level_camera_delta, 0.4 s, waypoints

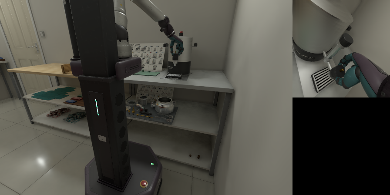R 223 77 1082, -2 100 0, 97 2 25, 34, tips 14 23 124, 24 72 125, 6 72 124, -9 40 62, -21 39 56. Base. Camera 1044, -1 37 93, 100 2 0

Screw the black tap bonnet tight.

R500498503499605499486t503504499i499497500m500500501r499500497l500500498 B500500500
